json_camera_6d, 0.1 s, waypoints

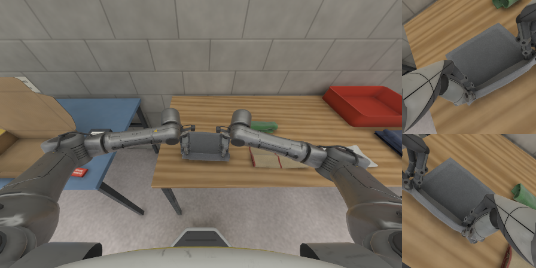R 111 98 702, -11 93 36, -9 -37 93, 5, tips 16 34 136, 26 53 135, 7 57 134, -11 51 130. L -74 92 710, 11 93 36, -9 37 -93, 0, tips 17 -41 135, 26 -54 136, 6 -57 135, -11 -50 129. Base. Head 0 49. Camera 644, 0 -66 -75
{"right": {"position": [0.111, 0.098, 0.702], "rotation": [-0.990, -0.068, -0.124, -0.091, -0.366, 0.926], "gripper": 0.005, "thumb": [0.016, 0.034, 0.136], "index": [0.026, 0.053, 0.135], "middle": [0.007, 0.057, 0.134], "ring": [-0.011, 0.051, 0.130]}, "left": {"position": [-0.074, 0.092, 0.710], "rotation": [0.990, -0.066, -0.127, -0.094, 0.366, -0.926], "gripper": 0.000, "thumb": [0.017, -0.041, 0.135], "index": [0.026, -0.054, 0.136], "middle": [0.006, -0.057, 0.135], "ring": [-0.011, -0.050, 0.129]}, "base": [0.000, 0.000, 0.000], "head": [0.001, 0.848]}

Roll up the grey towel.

{"right": {"position": [0.112, 0.085, 0.717], "rotation": [-0.990, -0.071, -0.124, -0.105, -0.223, 0.969], "gripper": 0.000, "thumb": [0.022, 0.077, 0.117], "index": [0.019, 0.032, 0.125], "middle": [0.006, 0.048, 0.130], "ring": [-0.011, 0.048, 0.129]}, "left": {"position": [-0.075, 0.079, 0.725], "rotation": [0.990, -0.061, -0.128, -0.112, 0.219, -0.969], "gripper": 0.001, "thumb": [0.022, -0.078, 0.117], "index": [0.019, -0.033, 0.126], "middle": [0.006, -0.049, 0.130], "ring": [-0.011, -0.050, 0.129]}, "base": [0.000, 0.000, 0.000], "head": [-0.014, 0.844]}
